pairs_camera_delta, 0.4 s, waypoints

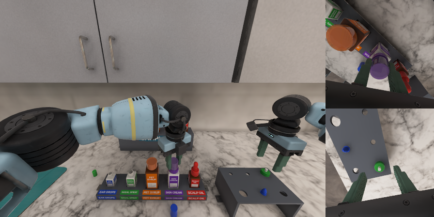R 388 191 399, 0 94 34, 2 -34 94, 58. L 42 210 417, 0 94 35, 87 -17 46, 34. Base. Camera 472, 0 -94 -34

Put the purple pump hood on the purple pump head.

R: position x=+0 y=+0 z=+0 | L: position x=+0 y=+11 z=+4 rotation rx=-0.1 ry=+0.0 rz=-0.1 grip=-9 | base forward=+0 left=+0 turn_left=+0.0
